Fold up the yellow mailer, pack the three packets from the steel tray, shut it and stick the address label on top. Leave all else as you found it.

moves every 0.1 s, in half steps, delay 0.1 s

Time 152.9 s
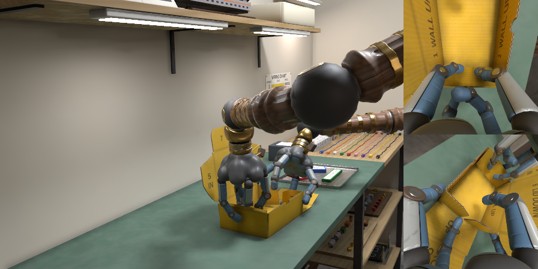C509 R558604578453564439420497560156t500413679i550500679m499588679r462495680e695547617 L527603533507599510598492515026t500524681i533500684m501479680r526500614e550514427

hold
Lt500491497i493500497m499499499
Lt500485494i489500496
Lt500483493i490500497m499499499
Lt500483491i493500498m500501498
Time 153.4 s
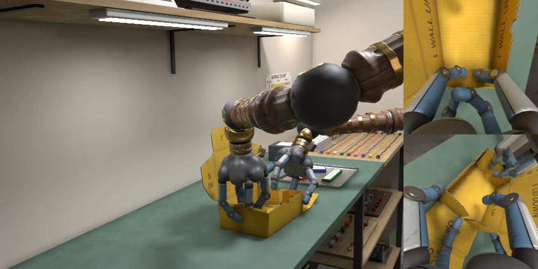C509 R558604578453564439420497560155t500413679i550500679m499588679r462495680e695547617 L527603533507599510599492515021t500517679i523500680m499476679r526500614e550514427

Lt500487493m502503498
Lt500493494m503506498
Lt500499497m504507499
hold
hold
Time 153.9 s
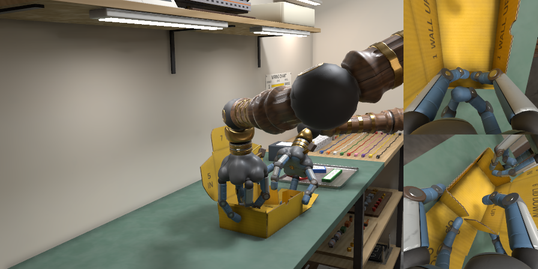C509 R558604578452564439420497560155t500413679i550500679m499588679r462495680e695547616 L527603533507599510599492515018t500514677i518500679m499477679r526500614e550514427

hold
hold
Rt500493500m501491500r496499501
Rm501489500r495498502
Rt500494500m502487501
Rt500499500m501487501r492499503
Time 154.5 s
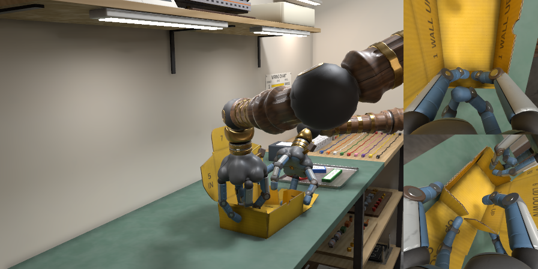C509 R558604579453564439420497560159t500407679i550500679m501586679r464492680e695547616 L527603533507599510598492515018t500515677i518500679m499478679r526500614e550514427

Rt500502500m500487500r489502503
Rt500503500m500487500r487505503
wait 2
Rt500504500m499496500r495504500
Rt500506501m499493501r493506501
Rt500507501m499491500r491508501
Rt500506502m499487501r488509503
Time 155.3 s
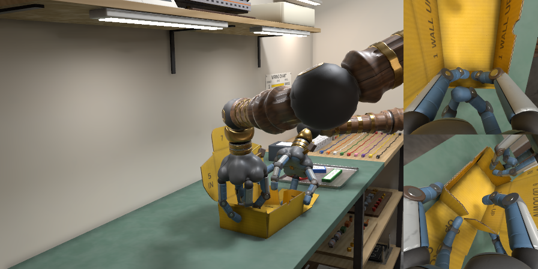C509 R558604578453564439420498560157t500410679i550500679m500586678r464494679e695547616 L527603533507599510599492515018t500515677i518500679m499478679r526500614e550514427

Rt500514500r487508503
Rt500519499r487505503
Rt500519499r487502503
Rt500517498r487499503
Rt500515499m500487501r487495503
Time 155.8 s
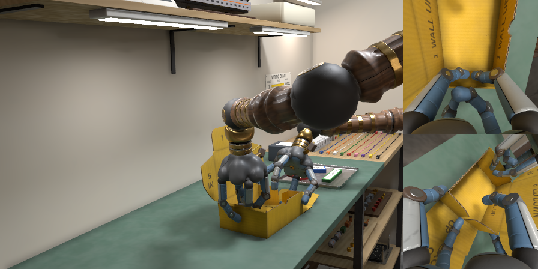C509 R558604578453564439420497560150t500418679i550500679m499587679r463498680e695547616 L527603533507599510599492515018t500515677i518500679m499478679r526500614e550514427

Rt500514499m501487501r487492503
hold
R502506499496498501500
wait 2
Rt500501501m502487501r497496501
Rt500501502m503487501r496494501
Rt500502503m504487501r493492502
Rm503487501r490492502
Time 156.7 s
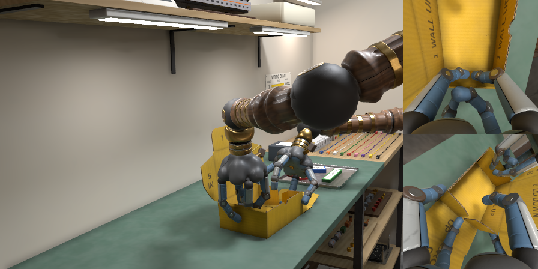C509 R558604579453564439420497560152t500414679i550500679m500585679r464494680e695547617 L527603533507599510598492515018t500515677i518500679m499478679r526500614e550514427

R504504494t500508501m502487500r487494502
Rt500511500m502487500r488496502 Lt500504504m501500500
Lt500506505m502500499
Rt500505498m500493499r497503500 Lt500507506
Rt500508497m499492499r495505500 Lt500504503i499499500m504502498
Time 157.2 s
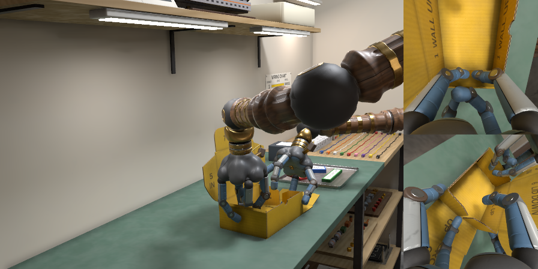C509 R558604579453564439419497559146t500415680i550500679m500580679r463492680e695547616 L527603533507599510599492515024t500520681i518501679m499476679r526500614e550514427

Rt500509497m499491499r493506501 Lt500499499i497499499m505504498
Rt500509498m499488500r489506503 Lt500496496i496498498m505505497
Rt500509501r487505503
Rt500508503r487503503
hold
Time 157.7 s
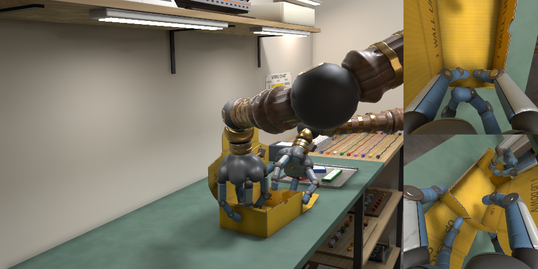C509 R558604578453564439420497560145t500416677i550500679m500580678r464495679e695547616 L527603533507599510599492515022t500519680i518500679m500477678r526500614e550514427

Rt500493499m500503501r495498502
Rt500488496r494497502
Rt500487495m501503501r493496502
Rt500490496m501499501r490497503 Lt500499500i499500500m500501501
Rt500501500m501495501r488498503 Lt500497499m500502501
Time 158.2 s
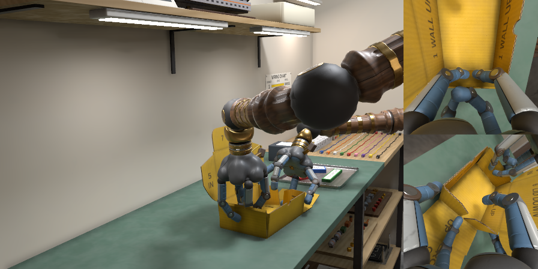C509 R558604579453564439419497559163t500404674i550500679m500586679r464493679e695547616 L527603533507599510599492515022t500518679i518500679m500477678r526500614e550514427

Rt500507502m501491500r487500503 Lt500496499m500504501
Lt500495497i497499499
Lt500494496m502505498
Rt500508503m500495499r495503501 Lt500494496i496499498m504505497
Rt500512504m500493499r493504501
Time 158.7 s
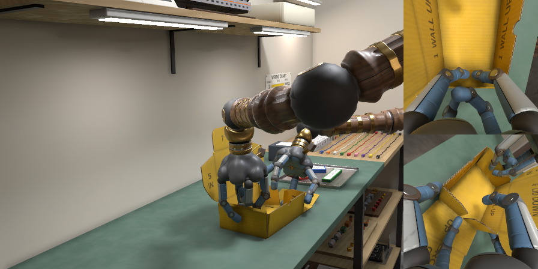C509 R558604579453564439419497559158t500407676i550500679m500585679r463493680e695547616 L527603533507599510599492515019t500516678i517500679m499478680r526500614e550514427

Rt500512504m500492500r490504502
Rt500513503m501488500r487503503
Rm501487501r487501503
Rt500510500r487500503
L503504501494502502500
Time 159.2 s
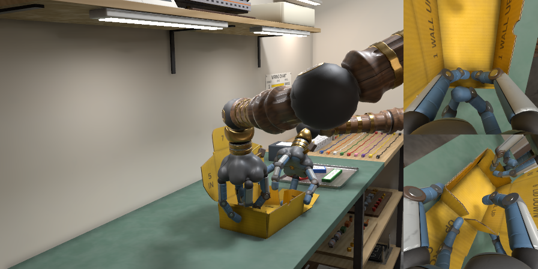C509 R558604578454563438419498558156t500411679i550500679m500587678r463496680e694546616 L527603533507599510599492515018t500515677i517500679m499477680r526500614e550514427

L503510501491502505500
L504512500490500508500
L505514502488500509500t500505504i503500502m501499500
L503514501490500506500t500509505i505500502m502499499
L503514501493500505500t500510505i507500502
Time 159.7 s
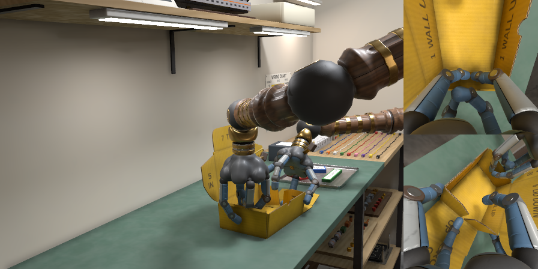C509 R558604578454564438419498559152t500414678i550500679m500585678r463495680e695546616 L527605533501600501599499515020t500516679i517500679m499477679r526500614e549513433

Rt500495498m500498501r496498501 L503510501495500504500m504500499
Rt500492497r494498502 L504512499495502504500t500498499i502499500m504501500r499500503
Rt500489496m500498501r492497502 L502514499495502504500t500495498i497498499m504502501r498500505
Rt500493498m500495501r489497503 L503516501496500501500
Rt500500501m500493500r487498503 L503514501498500501500t500493496i493500498m498502500
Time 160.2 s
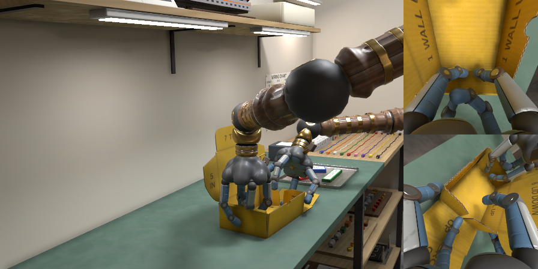C509 R558604578453564439419497559160t500405675i550500679m500584679r463494680e695547616 L527607533497600497599504515024t500520681i521500680m501477679r527500609e549512436

Rt500506502m501492500 L503512501498500501500t500492495i492501498m497503499r497500510
Lt500491494i492501498m496504498
L502512499i493500498m498505497r496499511
Rt500506501m500499500r497502500 Li496500498m501505497
Rt500509502m501498499r495503500 Lt500493500i493499498m504505497
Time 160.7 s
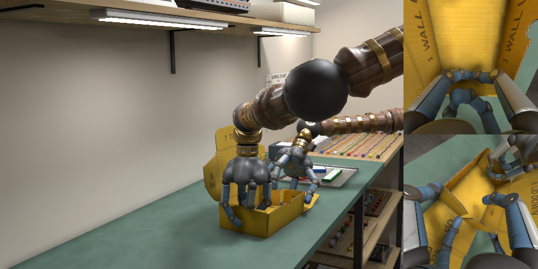C509 R558604579453563439419497559156t500408676i550500679m500583679r462493681e695547616 L527607534496600496599504515016t500513676i514501679m497478679r527500609e549512437

Rt500510502r493504500 Lt500494501i494498499m507505497r496500511
Rt500510502m501494499r490502501 Lt500495501m509505497
Rt500507502m501490500r488500503 Lt500493500i494498499m509506497r496501511
Rt500503501m500488501r488498503 Lt500488494i494499497m509507496r496502510
Lt500492495m509509496r496503511
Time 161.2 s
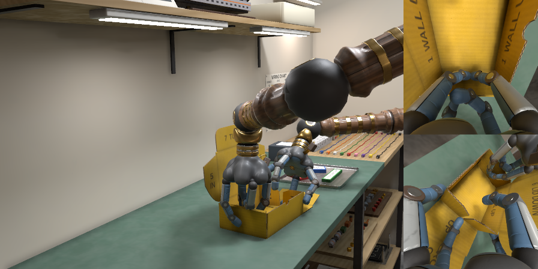C509 R558604578454563438419498559151t500414678i550500679m500585678r463496679e694546616 L527607534497600496599504515015t500510680i513499680m498476679r526499611e549512437

hold
hold
hold
hold
L501518497e501502508
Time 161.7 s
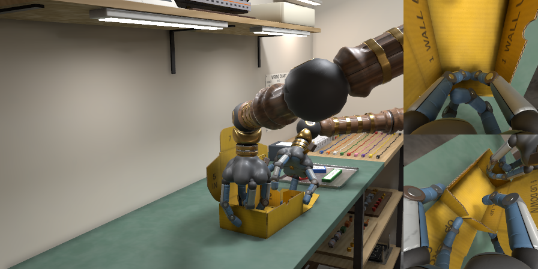C509 R558604578453563438419498559149t500413678i550500679m500582679r463494679e694547616 L527607534497600495599503515014t500511679i512500680m498477679r527500610e549512437

L501524497499500503500
L501528497497500503500t500502499i500500499m503500500r499500504
L501532497497502503500t500506501i501501499m505501500r499500507
L501538497t500509502i501501499m507501500r498499509
L501536497498500501500t500506501i500500499m508503499r497499511
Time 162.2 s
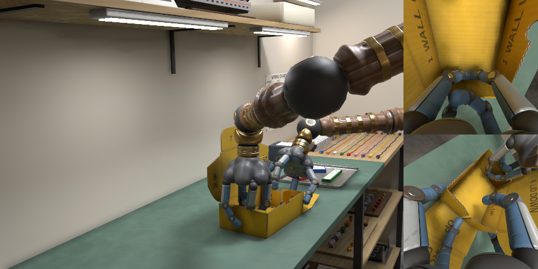C509 R558604578453563438419497559149t500413678i550500679m500581679r463495679e694546616 L527608534495600494599506515019t500515679i514501679m499476679r529501604e549511439

L499536498498500501500t500497497i498499499m508504498r497498511
Lt500490495i496498499m507505497r497498511
L500534500
Lt500491496i497499499m498501499r497500511
Lt500505500i506500500m497503499
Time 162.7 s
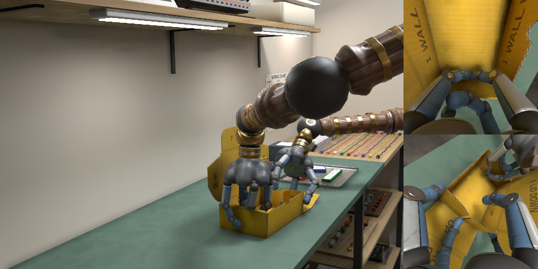C509 R558604578453563438419497559149t500413678i550500679m499581679r463495679e694546616 L527608533494600493599507515018t500513678i514501680m501476679r529500601e549512439

Lt500509501m496505499
Lt500510501m497507498r497500511
Lt500510501i506500500m500506498
Lt500510501i506500500m503504499r497499511
Lt500510501i506500500m506501500r497498511
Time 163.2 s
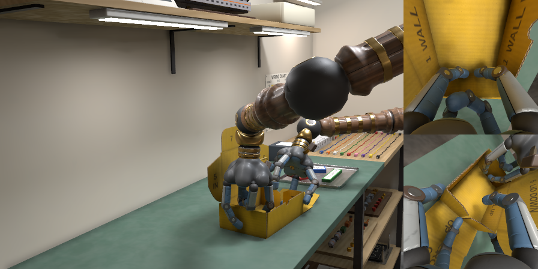C509 R558604578453563438419497559149t500413678i550500679m499581679r463495679e694546616 L527608533494600494599507515027t500527679i522501679m497480678r529501598e549512439

Lt500510500i506500500m508498500
Lt500509499i506500500m509496500r498497511
Lt500508498i506500500m509494500r498497511
Lt500508498i507500501r498497511
hold
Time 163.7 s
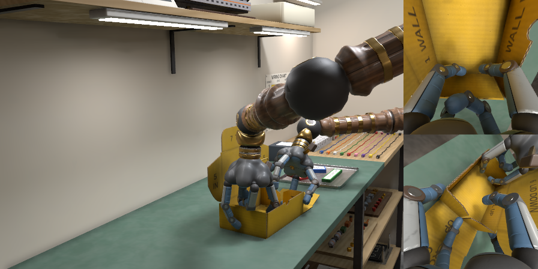C509 R558604578453563438419497559149t500413678i550500679m499581679r463495679e694546616 L527609533494600493599507515048t500541677i531501679m504474679r528500596e549512439

hold
hold
L501520502500502496500
L500510500504502494500
L498502501504500494500
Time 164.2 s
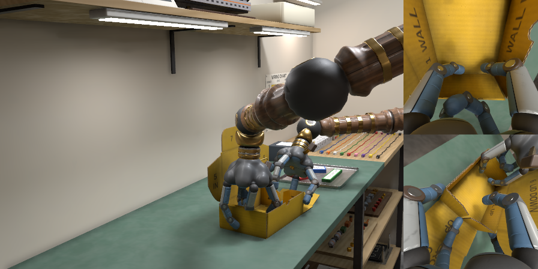C509 R558604578453563438419497559149t500412678i550500679m500581679r463494679e694546616 L527608533495600495599505515053t500544677i534501680m504472680r529498597e549512438

L497496499504500494500t500504501i506500501m495507500r498503511
L499490496505500496500m492506500r498503511
L503484497505500496500m491506500r498503511
L503482497505500496500i504499500m493509497r497503511
L501482497i503498499m501504498r497501509e496490495
